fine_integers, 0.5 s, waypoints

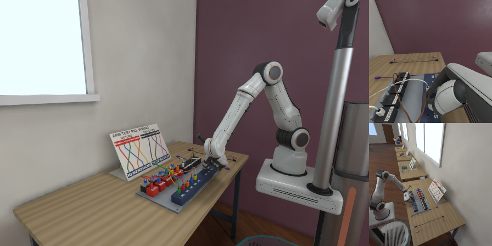R 478 115 83, 57 -19 -80, -32 -95 1, 0, tips 18 50 177, 23 79 178, 9 64 89, -14 62 79, -31 59 72. Base. Camera 69 1027 533, 52 -83 -19, -85 -53 2
47806,11475,8252,28472,-4606,9430,0,1844,5029,17673,2289,7889,17790,948,6388,8884,-1438,6159,7923,-3106,5949,7193,0,0,0

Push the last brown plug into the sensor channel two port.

47825,11444,7930,28480,-4603,9422,0,2084,7108,16970,2604,6041,17103,941,6396,8887,-1461,6201,7862,-3034,5925,7254,-2,-7,-1
